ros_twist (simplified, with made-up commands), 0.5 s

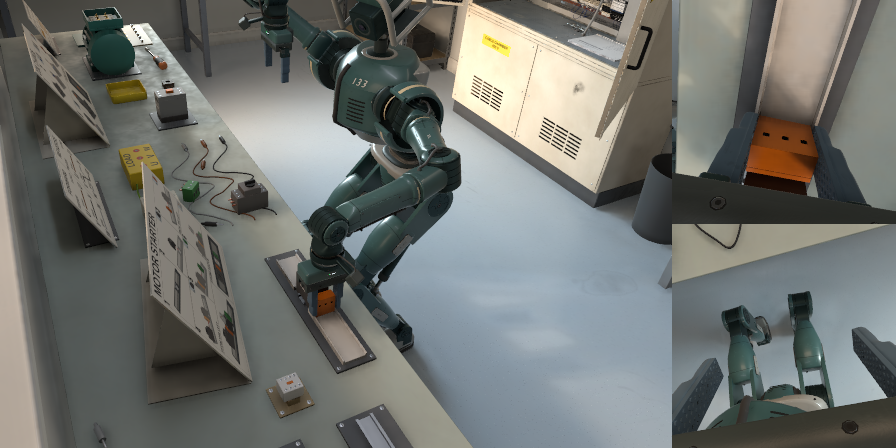R 300 -99 279, 0 -1 -100, 0 -100 1, 110. L 463 574 37, 0 2 -100, 100 2 1, 44. Base. Camera 883 1380 929, -38 -71 -60, -89 44 5

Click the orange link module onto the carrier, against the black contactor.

right_twist: {linear: {x: 0.000, y: 0.000, z: 0.000}, angular: {x: 0.00, y: 0.00, z: 0.00}}
right_gripper: {position: 0.110}
left_twist: {linear: {x: 0.001, y: -0.033, z: 0.000}, angular: {x: -0.04, y: 0.00, z: 0.01}}
left_gripper: {position: 0.035}
cmd_vel: {linear: {x: 0.000, y: 0.001}, angular: {z: 0.002}}
